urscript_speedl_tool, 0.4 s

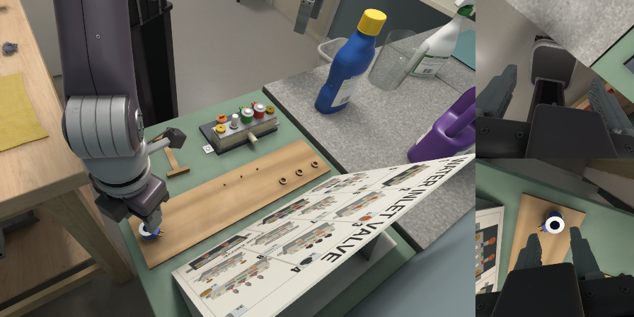R -112 448 206, 0 100 2, -88 -1 48, 39. L 227 350 747, 0 100 0, -49 0 -87, 94. Base. Camera 536, 9 79 60, 99 -11 0

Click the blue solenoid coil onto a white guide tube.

speedl(in_tool([0.001, 0.001, 0.015, 0.00, 0.01, 0.02]), a=5) # right
rq_move(148) # right
speedl(in_tool([0.000, -0.001, 0.000, 0.00, 0.00, 0.00]), a=5) # left
rq_move(0) # left
set_base([0.000, 0.000, 0.000])
